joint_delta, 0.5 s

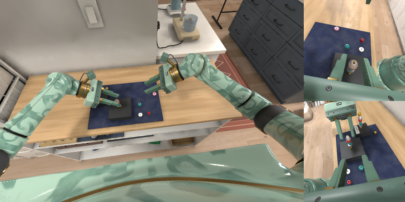R joints 35 32 -44 102 -117 71 -68, 437 -36 179, 7 82 -57, 100 -8 2, 34. L joints 31 36 -39 91 117 -83 133, 429 116 121, -5 -79 -61, -100 6 0, 34. Torso joints 449. Base. Camera 101 -9 620, 51 -7 -86, -13 -99 0

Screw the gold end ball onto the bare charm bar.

R500500501498502500498500 L600528473491499403483494 B500500500
